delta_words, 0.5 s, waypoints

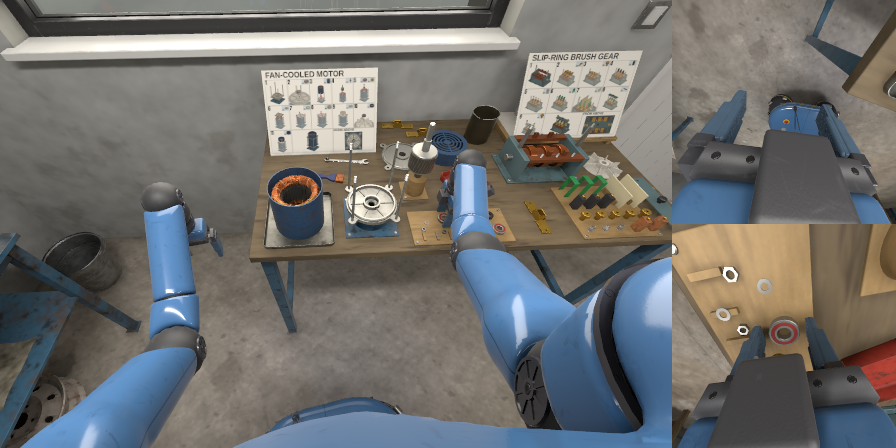R 353 748 599, -1 100 0, -6 0 100, 54. L -373 697 426, 0 100 0, 98 0 22, 94. Base. Head -13 53. Camera 773, 0 80 60, 100 0 0

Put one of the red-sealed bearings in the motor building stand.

R near 1 close 50 L right 0 B500500500 E501500
